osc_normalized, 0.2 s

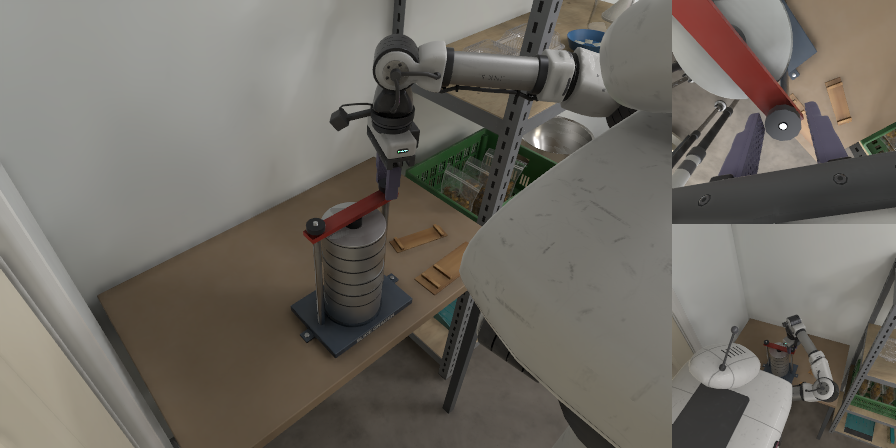R 587 -80 287, -1 1 -100, 91 -41 -1, 41. Base. Camera 115 394 809, 58 -44 -68, -62 -79 -2

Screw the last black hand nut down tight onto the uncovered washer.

[0.001, -0.001, -0.002, 0.002, -0.003, 0.436, 0.26, 0.000, 0.000, 0.000]
